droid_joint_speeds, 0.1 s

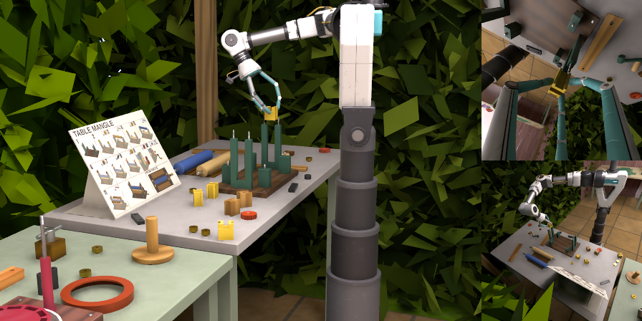R joints 87 81 -99 85 -79 108 -69, 314 -482 240, -51 15 -85, -27 -96 0, 33, tips 0 -25 199, 19 10 199, -19 11 199. Torso joints 473. Base. Camera 6 1903 634, 17 -96 -24, -98 -17 -1

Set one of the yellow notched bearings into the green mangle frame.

[-0.02, 0.00, 0.00, 0.00, 0.00, -0.02, -0.01, 0.90, 0.000, 0.000, 0.000, 0.000, 0.000, 0.000, 0.000, 0.000, 0.000, 0.000, 0.000, 0.000, 0.00]
